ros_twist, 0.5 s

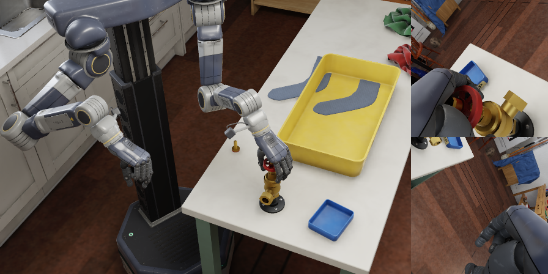R 444 -278 280, 24 -24 -94, 71 71 0, 14, tips 15 26 125, 15 67 125, 6 44 74, -10 40 66, -21 39 60. L 532 122 142, -1 0 -100, -99 -15 1, 50, tips 14 -15 124, 21 -81 125, 4 -78 125, -13 -79 122, -27 -81 109. Base. Camera 1482 -633 1405, -65 36 -67, 54 84 -7

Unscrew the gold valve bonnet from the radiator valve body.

right_twist: {linear: {x: 0.000, y: 0.000, z: 0.000}, angular: {x: 0.00, y: 0.00, z: 0.00}}
right_gripper: {position: 0.014}
right_thumb: {thumb_x: 0.000, thumb_y: 0.000, thumb_z: 0.000}
right_index: {index_x: 0.000, index_y: 0.000, index_z: 0.000}
right_middle: {middle_x: 0.000, middle_y: 0.000, middle_z: 0.000}
right_ring: {ring_x: 0.000, ring_y: 0.000, ring_z: 0.000}
right_little: {little_x: 0.000, little_y: 0.000, little_z: 0.000}
left_twist: {linear: {x: 0.001, y: 0.007, z: 0.001}, angular: {x: 0.00, y: -0.01, z: -2.09}}
left_gripper: {position: 0.048}
left_thumb: {thumb_x: 0.000, thumb_y: 0.000, thumb_z: 0.000}
left_index: {index_x: 0.000, index_y: 0.000, index_z: 0.000}
left_middle: {middle_x: 0.000, middle_y: 0.000, middle_z: 0.000}
left_ring: {ring_x: 0.000, ring_y: 0.000, ring_z: 0.000}
left_little: {little_x: 0.000, little_y: 0.000, little_z: 0.000}
cmd_vel: {linear: {x: 0.000, y: 0.000}, angular: {z: 0.000}}
